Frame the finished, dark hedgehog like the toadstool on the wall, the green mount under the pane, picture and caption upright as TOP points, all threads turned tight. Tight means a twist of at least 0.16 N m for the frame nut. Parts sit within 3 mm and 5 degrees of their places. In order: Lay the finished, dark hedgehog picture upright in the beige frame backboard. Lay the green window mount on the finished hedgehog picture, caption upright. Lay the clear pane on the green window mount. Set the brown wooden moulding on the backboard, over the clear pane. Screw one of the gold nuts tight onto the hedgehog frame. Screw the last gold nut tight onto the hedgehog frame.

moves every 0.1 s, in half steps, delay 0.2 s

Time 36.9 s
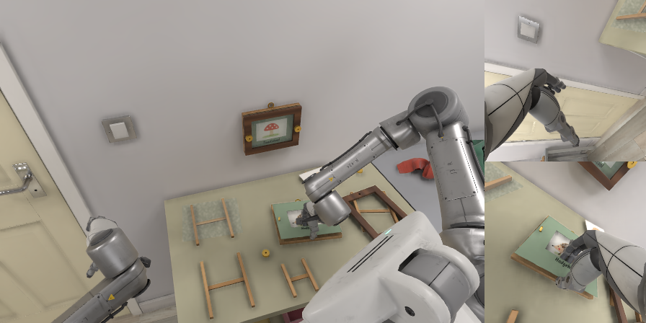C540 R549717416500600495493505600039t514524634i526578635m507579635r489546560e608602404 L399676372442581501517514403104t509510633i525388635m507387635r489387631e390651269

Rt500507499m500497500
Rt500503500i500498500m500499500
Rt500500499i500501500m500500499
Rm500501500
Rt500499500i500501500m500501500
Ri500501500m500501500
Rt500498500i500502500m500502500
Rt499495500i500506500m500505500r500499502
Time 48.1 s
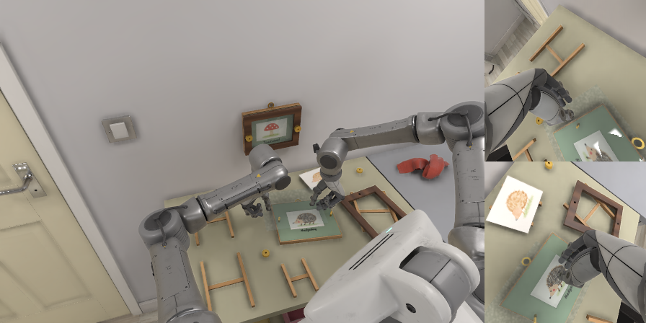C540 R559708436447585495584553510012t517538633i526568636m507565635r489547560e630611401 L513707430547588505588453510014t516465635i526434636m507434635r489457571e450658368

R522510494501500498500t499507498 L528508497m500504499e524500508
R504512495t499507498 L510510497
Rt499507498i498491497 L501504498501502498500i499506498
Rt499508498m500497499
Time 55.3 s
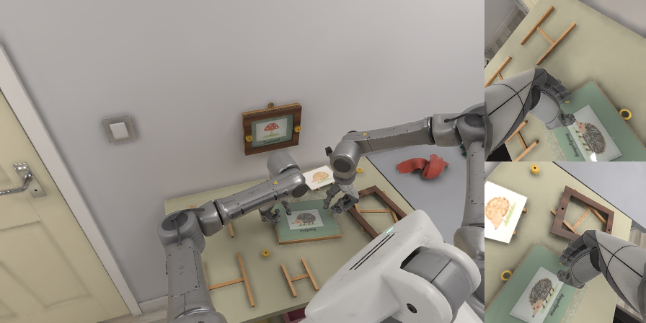C540 R568709433450587495586550509019t516537633i526574636m507570637r489547560e636609398 L526712428550586505586450510033t515474635i526424636m506424635r489457571e457662370

L500504497
Rm500498499 L500502497
L500500497
hold
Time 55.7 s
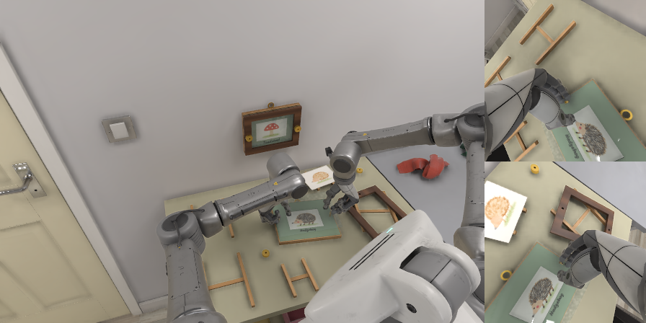C540 R568709433450587495586550509018t516537633i526574636m507569637r489547560e636609398 L526714428550586505586450510033t515474635i525425635m507424635r489457571e457663370

hold
Rm501499499
hold
R500498497
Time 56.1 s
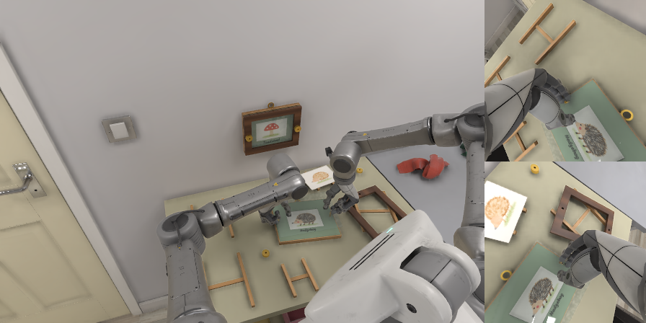C540 R568709433450587495586550509018t516537633i526573636m507569636r489547560e636609398 L526714428550586505586450510033t515474635i525425635m507424635r489457571e457663370

R501498498 Li501502499
R504500498
R504502498i500501500 Li500501500
R504506498i500501500 L498498499
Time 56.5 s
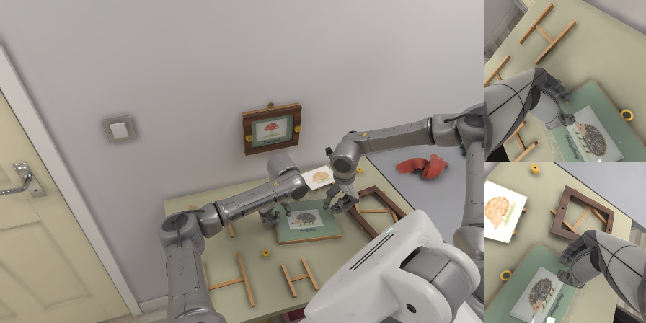C540 R568709433450587495586550509018t516537633i526573636m508569636r489547560e636609398 L526714428550586505586450510033t515474635i526425635m507424635r489457571e457663370

R504508498500500500500i500499500m499500500
R501508498i500499500
R501508498
R500508497
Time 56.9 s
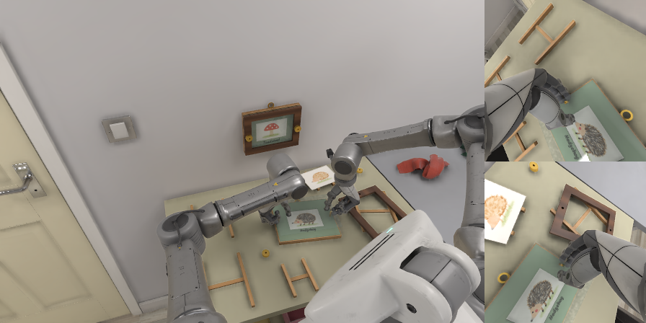C540 R569711433450587495586550509018t516537633i526574636m508569636r489547560e637610398 L526714428550586505586450510033t515474635i526424635m507424635r489457571e457663370

R500508497m500499500
R500506497
R500502497
R500500497
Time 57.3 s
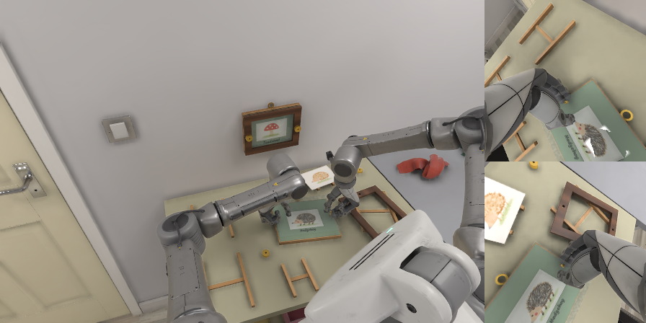C540 R569714433450587495586550509018t516537633i526573636m507570637r489547560e636612399 L526714428550586505586450510033t515474635i526424635m507424635r489457571e457663370

hold
Li499502500
hold
hold
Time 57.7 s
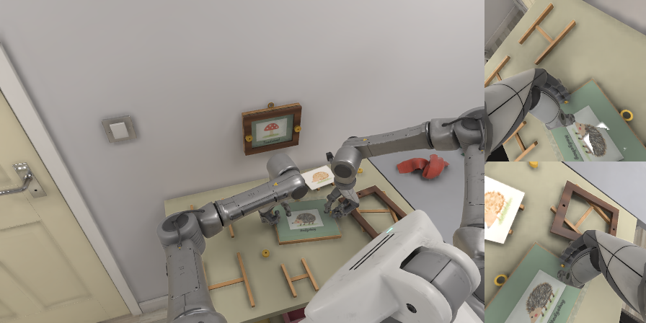C540 R569715433450587495586550509018t516537633i526573636m507570637r489547560e636612399 L526714428550586505586450510033t515474635i526424635m507424635r489457571e457663370

R501496498 L498498496
L495500496
R504496498m501499499 L492498497i500502499
R507498498 L492498497
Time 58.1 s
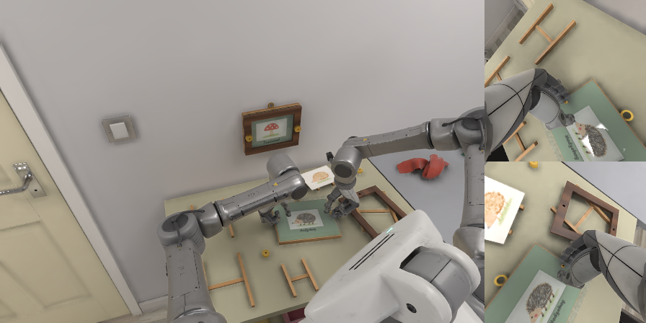C540 R569714433450587495586550509018t516537633i526573636m507570637r489547560e636612399 L526714428550586505586450510033t515474635i525424636m507424635r489457571e457663370

R507500498 L492500497
R504500498 L492500497
R504500498m499498499 L492500497
R504502498t500499501i500499500m499501500r500498503 L492502497i501501500e497496500
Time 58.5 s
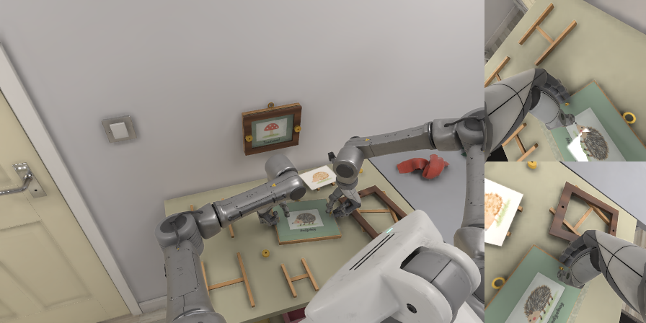C540 R571715433450587495586550509018t516537633i526573636m508570636r489547560e637612399 L525715428550586505586450510033t515474635i525425635m507424635r489457571e456663369

R507502498t499497501i500498499r500497506 L492502497
R507500498r500498505 L491498498i500499500
R504492498t500499500i500499500 L492490497
R502480497r500500501 L495478496
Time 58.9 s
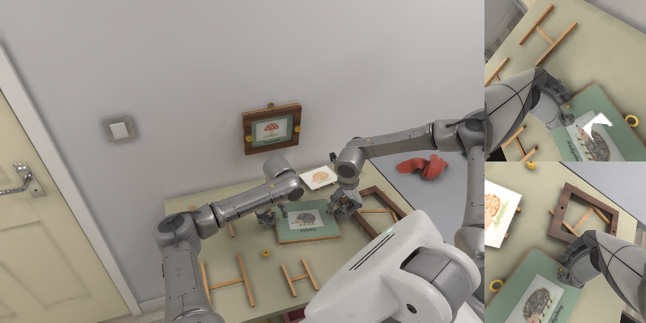C540 R572715433450587495586550509021t516534634i526571636m507570636r489544565e638613398 L523715428550586505586450510032t515474635i526426635m507424635r489457571e455663369

R502462497 L495462496
R502450497i500499500r500500503 L495450496
R501456498t500499501r500499504e503478492 L495456496e497468508
R501472498m500499500 L497470498e495466506
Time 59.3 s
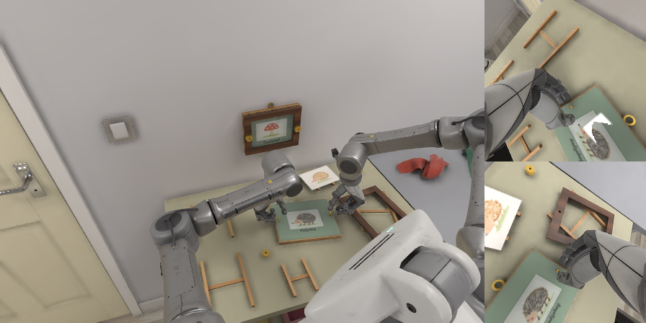C540 R573710433450587495586550509021t516534634i526571636m507570636r489544566e640611397 L522709428550586506586450510033t515474635i525425635m507424635r489457571e453661369

R498486499t500499500i499499499r500500502 L497486498
Rr500500501
Rr500500501 L498498499
R500498497
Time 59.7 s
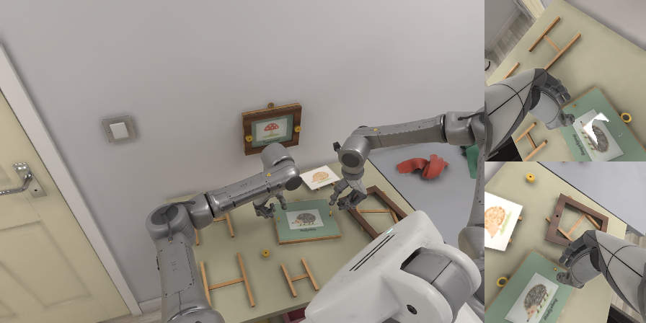C540 R573705433450587495586550509021t516533634i526569635m507569636r489544570e641607395 L522704428550586505586450510033t515474635i525425635m507424635r489457571e452655370

hold
L500508497499500504500
L501520498500500510500
L504534501501500516500
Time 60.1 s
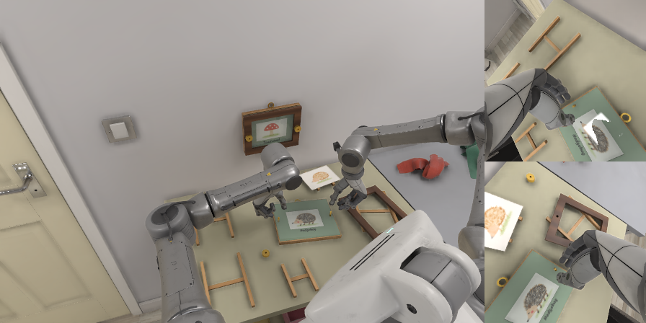C540 R573705433450587495586550509021t516532634i525569635m507569636r489544571e641607395 L522704428550586505586450510033t515474635i525425635m507424635r489457571e452655370

L506544502498500522500
L505540504498500519500
L503530500500500513500
L500518497499500507500
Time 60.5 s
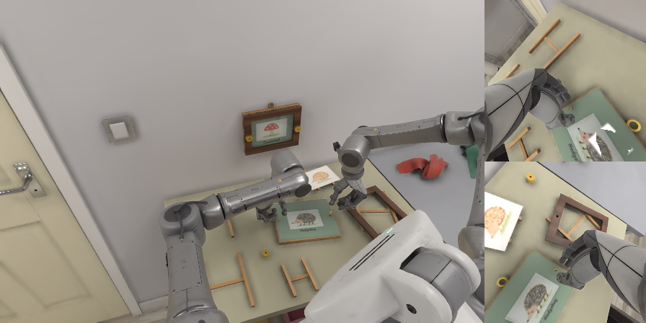C540 R573705433450587495586550509021t516532634i525569635m507569636r489544571e641607395 L522713429538592504592462510033t515474635i525425635m507424635r489457571e458656372

L500510497
L498504499
L497500498
hold
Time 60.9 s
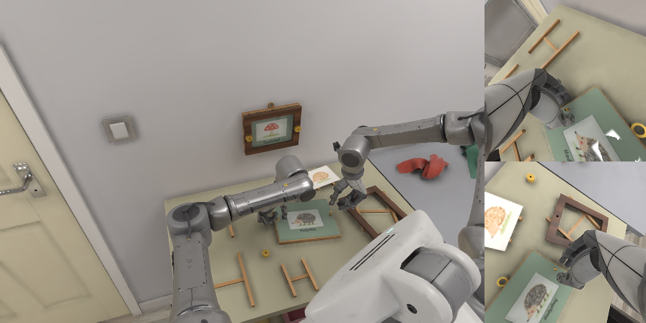C540 R573705433450587495586550509021t516532634i525569635m507569636r489544571e641607395 L522717429534594503594466510033t515474635i525425635m507424635r489457571e462658372

L497500498
Lt500500499
L498500496
hold
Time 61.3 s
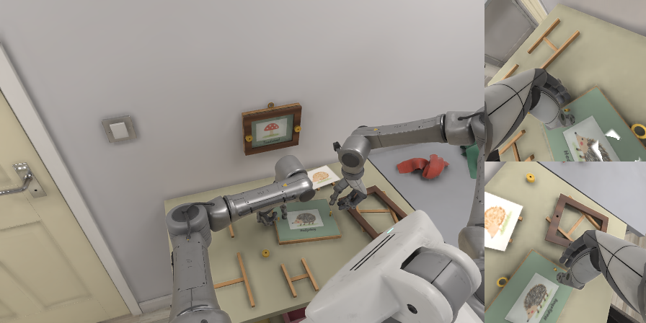C540 R573705433450587495586550509021t516532634i525569635m507569636r489544571e641607395 L522717429534594503593466510034t514475635i525425635m507424635r489457571e462658372

L500496497
L500494497
L500488497501500496500
L495472496503500480500
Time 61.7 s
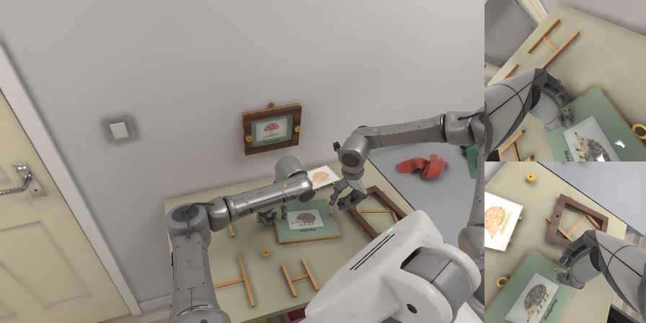C540 R573705433450587495586550509021t516532634i525569635m507569636r489544571e641607395 L522717429534594503593466510034t515474634i525425635m507424635r489457571e462658372

L492456494503500467500
L491446493502500474500
L493444492
L499464494
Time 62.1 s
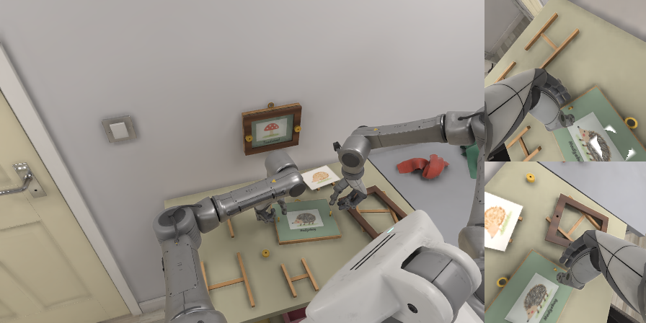C540 R573705433450587495586550509021t516532634i525569635m507569636r489544571e641607395 L522710428548587505587452510034t514474634i525425635m507424635r489457571e455658370

hold
hold
hold
L497496498 E498500
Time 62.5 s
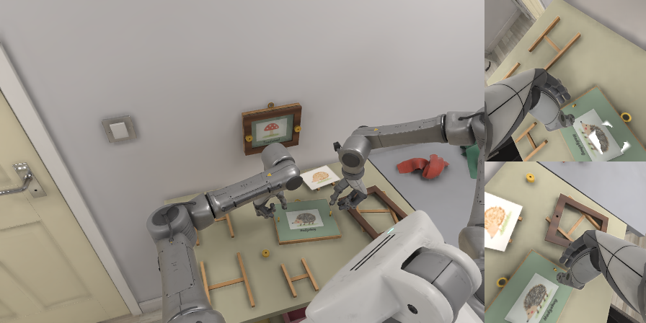C540 R574705433450587495586550509021t516532634i525569635m507569636r489544571e641607395 L522704428550587505586450509034t514474634i525425635m507424635r489457571e452656370

E483496
E455491
E421483
E392477
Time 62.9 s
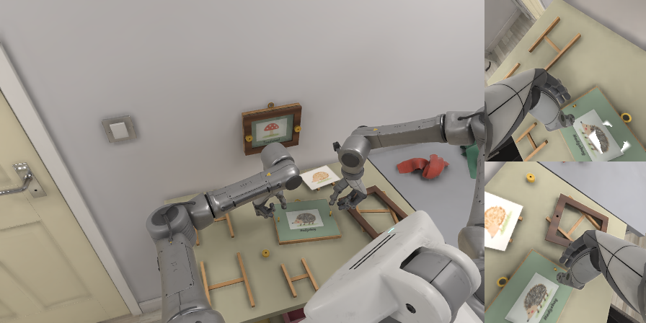C540 R573705433450587495586550509021t516532634i525569635m507569636r489544571e641607395 L521704428550586505586450509034t514474634i525425635m507424635r489457571e452656370

E374474
E370473
E381476
E407481
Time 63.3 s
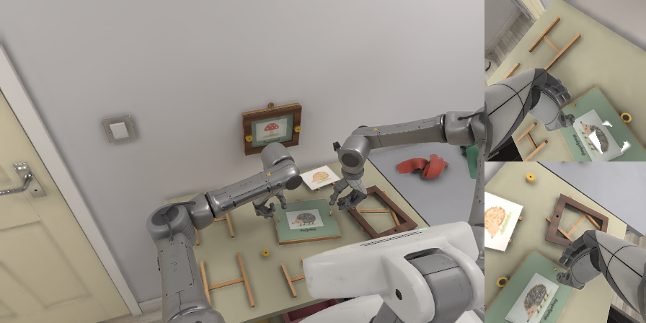C540 R573705433450587495586550509021t516532634i525569635m507569636r489544571e641607395 L521704428550586505586450509034t514474634i525425635m507424635r489457571e452656370

E443488
hold
hold
hold
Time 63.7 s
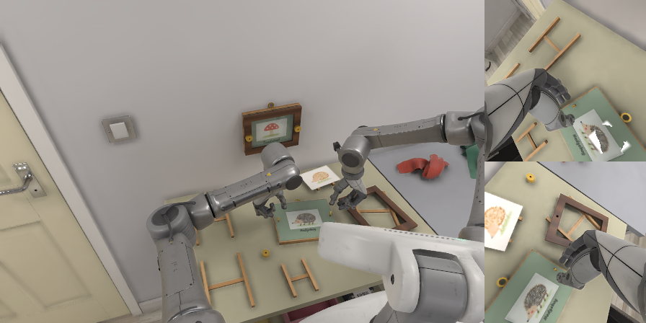C540 R573705433450587495586550509021t516532634i525569635m507569636r489544571e641607395 L522704428550587505586450509034t514474634i525425635m507424635r489457571e452656370

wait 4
Rt499496501i500505502m500497498
Rt497484503i498519504m499485486
Rt495470502i495532502m499477466
Rt495466498i496534497m499485458
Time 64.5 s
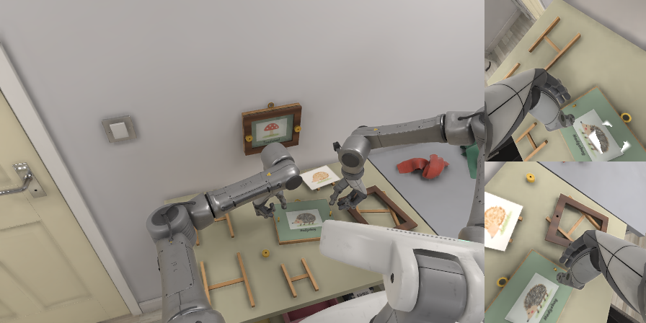C540 R573705433450587495586550509022t515532634i525571636m507568635r489544571e641607395 L521704428550587505586450509034t514474634i525425635m507424635r489457571e452656370

Rt496474496i494522495m501496467
Ri495510497m501499483
Rm501498493
Rm500500495
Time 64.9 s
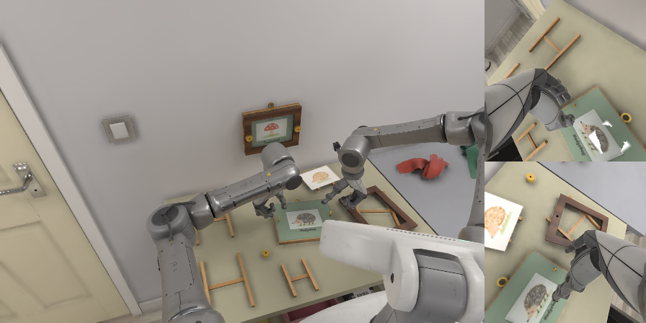C540 R573705433450587495586550509067t509495634i520609635m506547590r489544571e641607395 L521704428550587505586450509034t514474634i525425635m507424635r489457571e452656370

hold
R500496498t501504501i500499501
R500484498500500498500t501507501i500496501 L488498493e491494498
R501470498499498494500t502510501i500493501 L472494488500502502500e474476494
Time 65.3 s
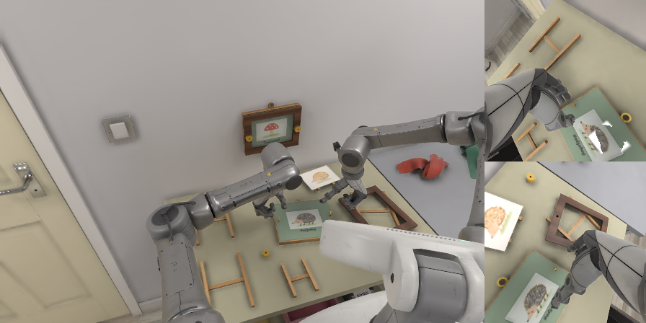C540 R573705433450587495586550509074t509490633i516612634m506547581r489544571e641607395 L521704428550587505586450509034t514474634i525425635m507424635r489457571e452656370

R519474493492486477500t502510500i500491501 L448488480500510506500e456456490
R543486489487476458500t502510500i500490500 L425484471499520513500e441458480
R557502490484470444500t502510500i500490500 L405482466499536521500e439436478
R561516489481468441500t502510500i500490500 L398482464499550529500e440430474
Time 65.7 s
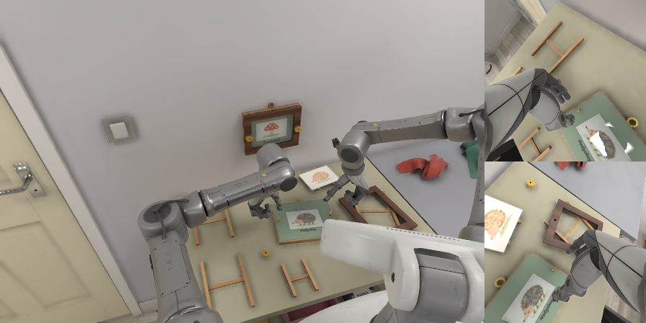C540 R576701433457590490589544512059t510501634i516604636m506547580r489544571e639604395 L516703425548588504587452507034t514474634i525425635m507424635r489457571e446650368

R553524489482470445500t502510500i500490500 L396478462499556535500e443418469
R541526492486476454500t502510500i500490500 L397478460499558535500e446426464
R525526494493484471500t502509500i500490500 L397478458499558535500
R509524494497492486500t500499500i500498500 L397482458499558537500
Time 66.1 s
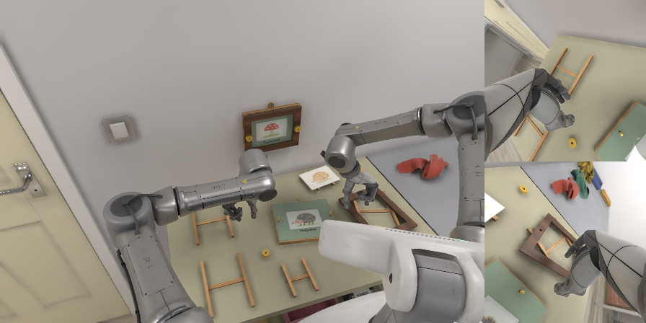C540 R590704430500596473595508530039t512513634i516590636m506547580r489544571e627603400 L493700418528596490592471475034t514474634i525425635m507424635r489457571e432635362

R501516496499496494500t500512498i501485497m500500498r500500498 L397482458499558537500
R500504498t500498500i500496500m501500500r500500501 L397482458499558535500
Rt500501500i499498500m500500501r500500501 L396482456499558535500e437472423
Rt500499500i500501500m500500501r500500501 L398484455499558535500e437472413
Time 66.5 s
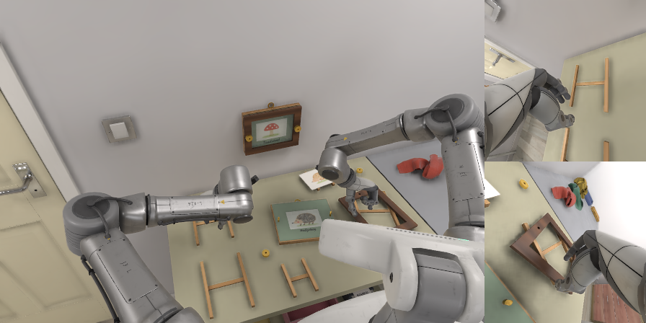C540 R594709430516594470593496537026t514521634i517580635m506547580r489544571e620606403 L468696409494599485577494436034t514474634i525425635m507424635r489457571e418626350

Rt501517497i502484496m500500498r500500498 L398484455499558535500e433488397
Rt500500501i500501500m500501500r500500499 L398486453499556535500e431498381
R500498498t500497501m500500501r500500501 L398488455498552533500e439496373
Rr500500501 L403488458499548529500e456490373
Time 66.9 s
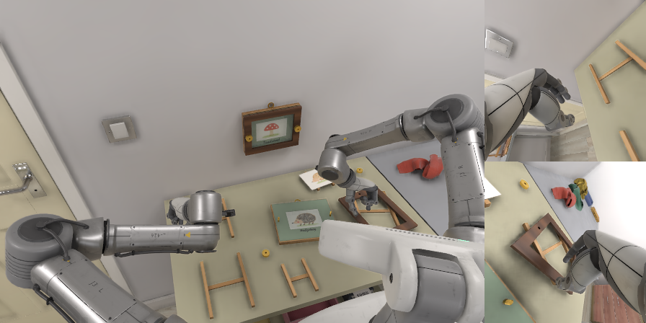C540 R594709430516594470593496538017t515527633i517572634m507547580r489544571e620606403 L444692400463593494540510409034t514474634i525425635m507424635r489457571e403620330

Ri499502501 L419498465499534521500e469492394
L438510474500518510500e484500428
L466518488501508504500
L491520496
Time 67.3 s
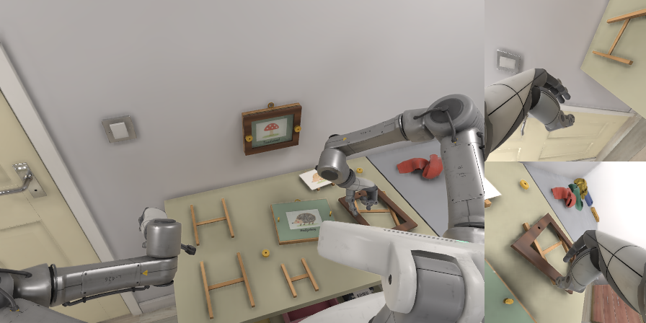C540 R594709429516594470593496538022t514524634i516578635m507547581r489543571e620606403 L423690391444582509504514401034t514474634i525425635m507424635r489457571e393619303

L500512498
hold
hold
hold
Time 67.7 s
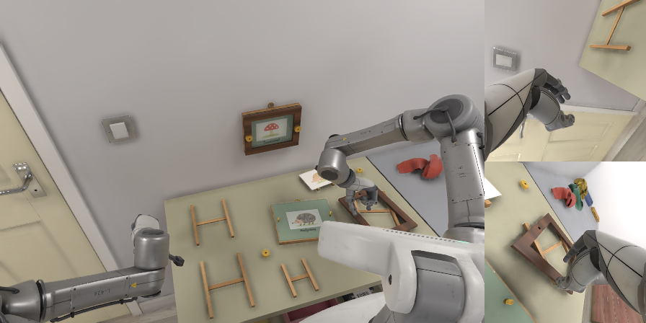C540 R594709430516594470593496538022t514524634i516578636m507547580r489544571e620607403 L418694390443581511500514401034t514474634i525425635m507424635r489457571e392620298

hold
hold
R502500500 L504498501
R504500501 L504496501
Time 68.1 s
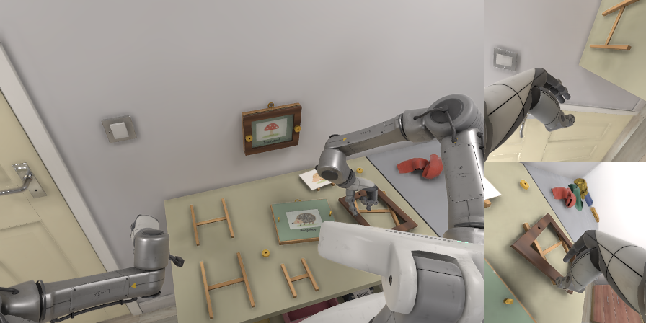C540 R594709430516594470593496538022t514524634i516578636m507547580r489544571e620606403 L418694390443581511500514401034t514474634i525425635m507424635r489457571e392620298

hold
L502498500
hold
hold
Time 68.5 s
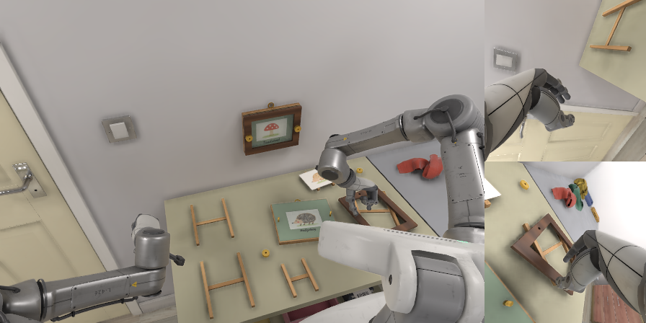C540 R594709430516594470593496538022t514524634i516578636m507547580r489544571e620607403 L418694390443581511500514401034t514474634i525425635m507424635r489457571e392620298

R501512498
R501526498
R501536498
R502538500
R502532500
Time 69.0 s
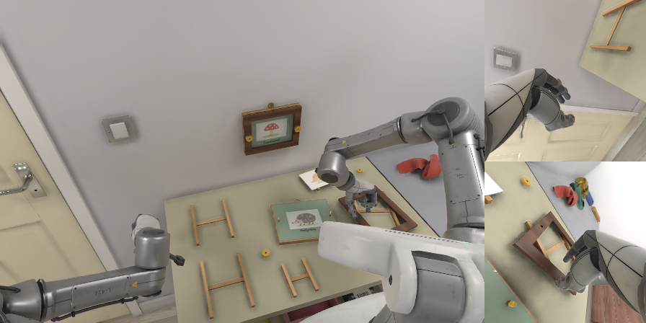C540 R594713430516594470593496538022t514524634i516578636m507547580r489544571e619609404 L418694390443581511500514401034t514474634i525425635m507424635r489457571e392620299

R501522498
hold
hold
hold
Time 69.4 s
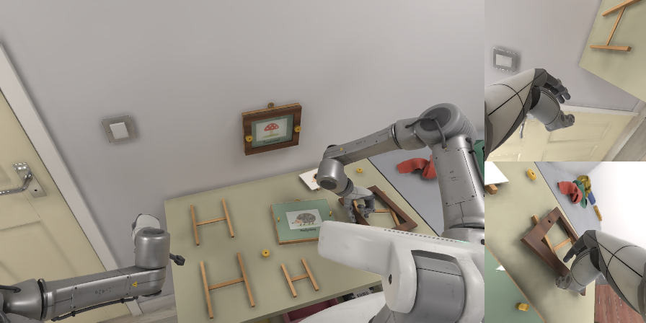C540 R594719430516594470593496538022t514524634i516578636m507547580r489544571e618613406 L418694390443581511500514401034t514474634i525425635m507424635r489457571e392620299

Rt501504500i500495500
Rt501507500i500492500
R501500498500500498500t502510500i501489500
Rt501510500i500493499
Rt500498500i501494500
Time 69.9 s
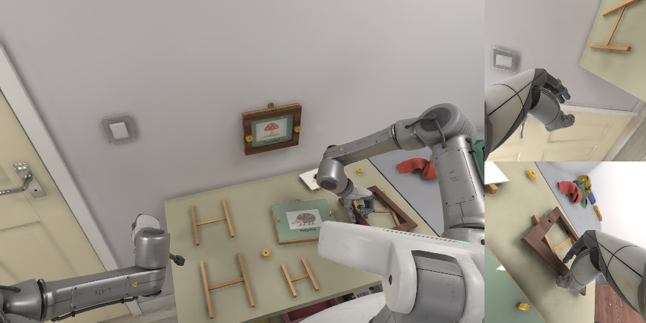C540 R594719430516594470593496538017t515527634i516573636m507547580r489544571e618614406 L418694390443581511500514401034t514474634i525425635m507424635r489457571e392620299

Rt501508497i502488496m500500498r500500499
Rt502521492i504477491m500500496r500500497
Rt503531488i505471487r500500497
Rt503530488m500500497r500500497
Rt503530488m500500497r500500497
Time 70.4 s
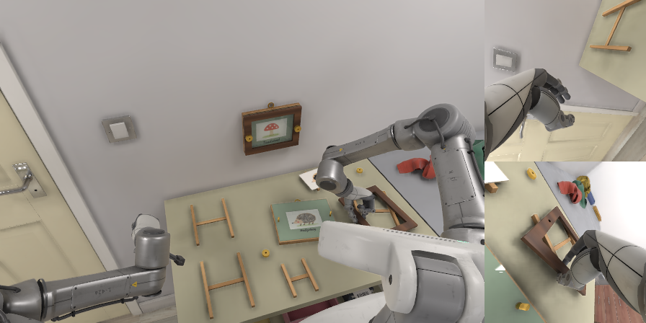C540 R594720430517594470593495538009t515531634i517566635m507547578r489544570e617614406 L418694390443581511500514401034t514474634i525425635m507424635r489457571e392620299

Rt503530488m500500497r500500497
Rt503530489i505471487m500500497r500500497
Rt503530489m500500497r500501497
Rt503530489m500500497r500501497
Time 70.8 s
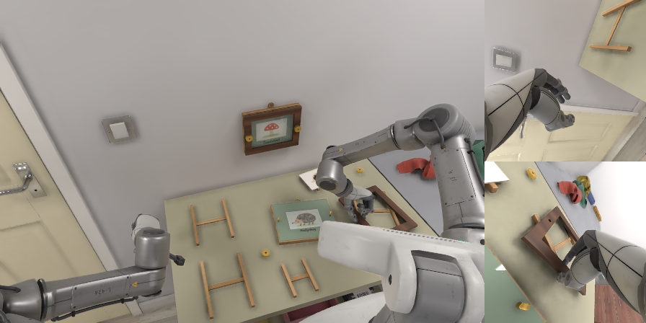C540 R594720430517594470593495538008t516532634i517566635m507547574r489544566e617614406 L418694390443581511500514401034t514474634i525425635m507424635r489457571e392620299

R500494500t503529489m500500497r500501497
R500484500t503529489m500500497r500501498
R502476500t503529489m500501498
R501472498t503530489m500501498r500502499
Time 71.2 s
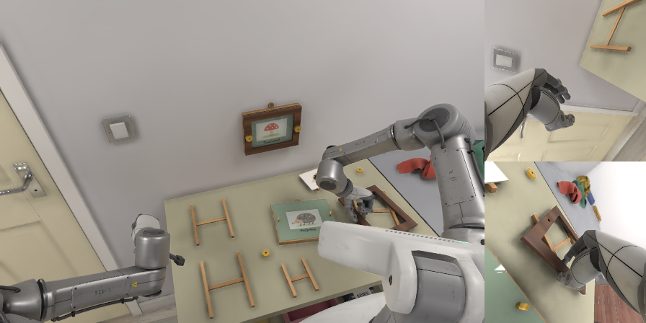C540 R594719430517594470593495537008t516533634i519566635m507547571r489545562e617614406 L418694390443581511500514401034t514474634i525425635m507424635r489457571e392620299

R501478498t504530489m500501499
R501488498t504529489
Rt504529489
Rt504529489
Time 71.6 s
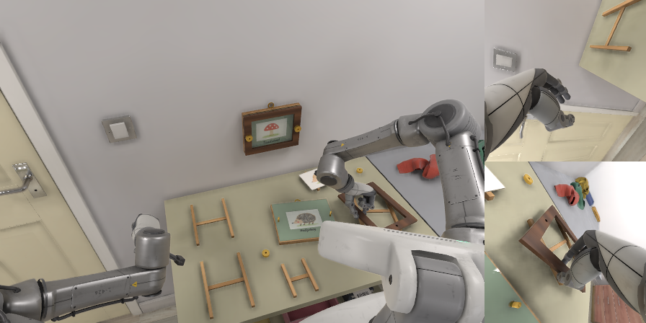C540 R594714430517594470593496538009t516533634i519566635m507548568r489547560e619610405 L418694390443581511500514401034t514474634i525425635m507424635r489457571e392620299

Rt504529489
R501492498t504529489
R501482498t504529489
R490470494502496500500t505529489
